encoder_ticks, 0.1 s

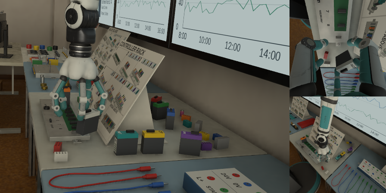R joints 51 70 119 0 -9 0, 261 -252 879, 0 0 -100, 62 -78 0, 93, tips 0 -53 147, 50 -16 147, 34 44 147, -34 43 147, -51 -16 147. Torso joints 983. Base. Camera 124 -1185 1160, 32 92 -24, 95 -31 9
2634,2840,3405,2044,1944,2053,93,0,-53,147,50,-16,147,34,44,147,-34,43,147,-51,-16,147,983,0,0,2048

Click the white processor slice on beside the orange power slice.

2588,2837,3449,2048,1904,1891,79,0,-53,147,51,-16,147,19,40,145,-19,40,145,-51,-16,147,983,0,0,2048
